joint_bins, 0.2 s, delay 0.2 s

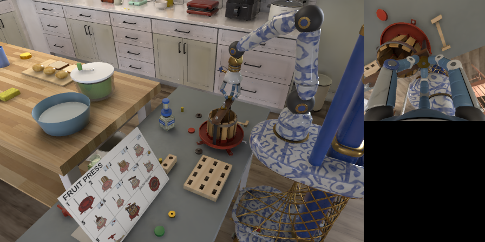R joints -14 4 -26 127 2 50 133, 382 -63 997, 0 0 -100, -84 -55 0, 22, tips 0 -21 147, 15 9 146, -16 9 146. Torso joints 534. Base. Camera 73 1051 1703, 38 -70 -61, -88 -47 -1

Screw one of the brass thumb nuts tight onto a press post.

126 127 127 128 128 129 171 39 128 121 130 137 133 132 120 133 131 128 128 128 128
